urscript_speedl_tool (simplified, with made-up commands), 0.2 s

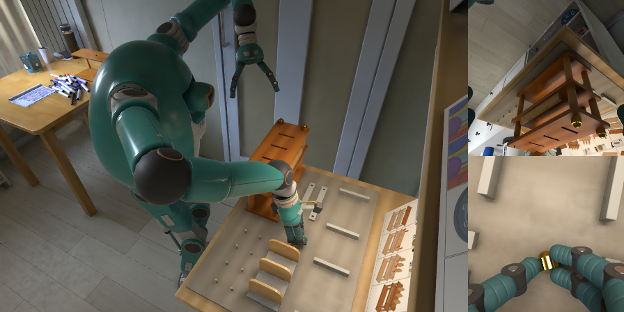R 149 725 485, 31 95 -7, -24 1 -97, 8, tips 0 -14 144, 12 11 146, -12 11 146. L 43 503 900, 10 87 -49, 99 -3 16, 126, tips 0 75 145, 12 -74 147, -12 -74 147. Base. Camera 753, -3 66 75, 100 5 0

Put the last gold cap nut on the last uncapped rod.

right: speedl(in_tool([-0.003, -0.001, -0.001, 0.06, 0.27, 0.01]), a=5)
right: rq_move(255)
right: set_thumb([0.000, 0.000, 0.000])
right: set_index([0.000, 0.000, 0.000])
right: set_middle([0.000, 0.000, 0.000])
left: speedl(in_tool([0.000, 0.000, 0.000, 0.00, 0.00, 0.00]), a=5)
left: rq_move(0)
left: set_thumb([0.000, 0.000, 0.000])
left: set_index([0.000, 0.000, 0.000])
left: set_middle([0.000, 0.000, 0.000])
set_base([0.000, 0.000, 0.00])
